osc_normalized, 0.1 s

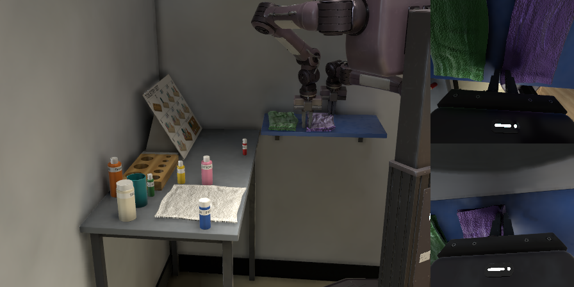R 544 -186 102, 18 -10 -98, -58 -81 -2, 4. L 447 21 102, 8 -6 -99, -58 -81 0, 12. Base. Camera -1112 1231 688, 85 -43 -32, -46 -89 -2

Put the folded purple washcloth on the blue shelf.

[0.000, 0.000, 0.000, 0.000, 0.000, 0.000, 1.00, 0.004, 0.018, -0.002, 0.000, 0.000, 0.000, 0.78, 0.000, 0.000, 0.000]
